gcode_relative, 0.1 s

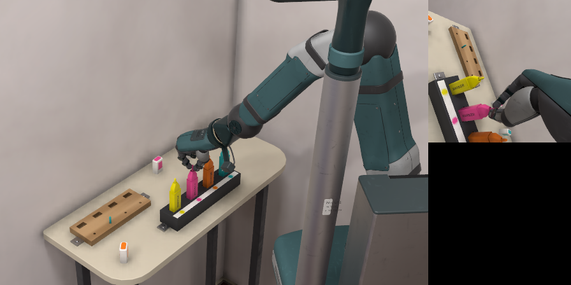R 406 346 127, 35 -4 -94, 39 92 10, 0, tips 15 38 124, 16 56 125, 6 44 68. Base. Camera -905 455 1083, 82 -10 -56, -10 -99 3

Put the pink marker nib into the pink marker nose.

G91 G1 X0.0 Y0.0 Z0.0 A0.0 B0.0 C0.0 S3.0
M100 (thumb) -0.1 -2.3 0.0
M100 (index) -1.0 2.3 0.1
